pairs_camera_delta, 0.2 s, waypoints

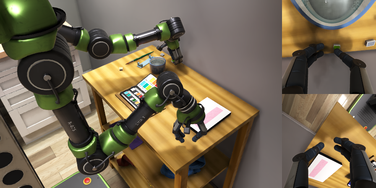R 167 152 902, 6 76 65, -98 -9 20, 25, tips 0 -21 145, 12 21 147, -12 20 147. L 180 -180 1339, 25 68 69, -38 -58 72, 25, tips 0 22 145, 12 -21 147, -12 -21 147. Base. Camera 771, -6 -76 -65

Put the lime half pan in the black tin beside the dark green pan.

R: position x=+0 y=+0 z=+0 rotation rx=+0.0 ry=-0.7 rz=-0.6 thumb thumb_x=+0 thumb_y=-1 thumb_z=+0 index index_x=+0 index_y=+0 index_z=+0 middle middle_x=+0 middle_y=+0 middle_z=+0 | L: position x=+0 y=+5 z=+4 rotation rx=+0.2 ry=+0.3 rz=+0.0 grip=+1 thumb thumb_x=+0 thumb_y=+0 thumb_z=+0 index index_x=+0 index_y=+0 index_z=+0 middle middle_x=+0 middle_y=-1 middle_z=+0 | base forward=+0 left=+0 turn_left=+0.0
